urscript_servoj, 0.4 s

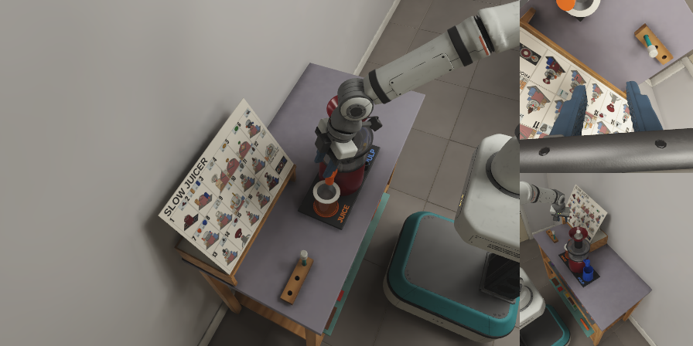R joints -27 16 107 9 40 -26, 531 269 348, 21 22 -95, -74 68 0, 40. Torso joints 542. Camera 349 774 1177, 33 -43 -84, -89 -45 -12
servoj([-0.4771, 0.2872, 1.8716, 0.1592, 0.6991, -0.4563])
rq_move(163)
set_torso([0.542])

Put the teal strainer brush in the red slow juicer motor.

servoj([-0.5319, 0.4205, 1.8845, 0.4630, 0.5332, -0.9605])
